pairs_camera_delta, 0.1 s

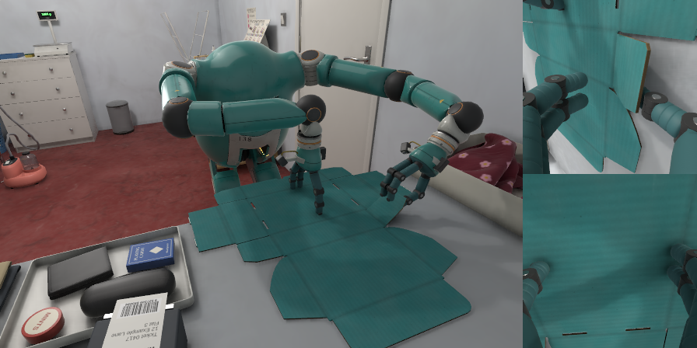R 122 57 841, 3 88 48, -33 -44 83, 118, tips 0 -69 145, 12 66 147, -12 66 147. L 317 58 741, -60 79 15, 73 45 52, 41, tips 0 29 144, 12 -29 146, -12 -29 146. Base. Camera 1238, -4 -89 -46

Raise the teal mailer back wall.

R: position x=-1 y=+8 z=+4 rotation rx=+1.3 ry=-0.5 rz=+0.5 grip=-2 thumb thumb_x=+0 thumb_y=+3 thumb_z=+1 index index_x=+0 index_y=+0 index_z=+0 middle middle_x=+0 middle_y=+0 middle_z=+0 | L: position x=-5 y=-1 z=-5 rotation rx=+1.9 ry=+2.4 rz=-4.8 grip=-10 thumb thumb_x=+0 thumb_y=-5 thumb_z=-1 index index_x=+0 index_y=+3 index_z=+0 middle middle_x=+0 middle_y=+3 middle_z=+0 | base forward=+0 left=+0 turn_left=+0.0
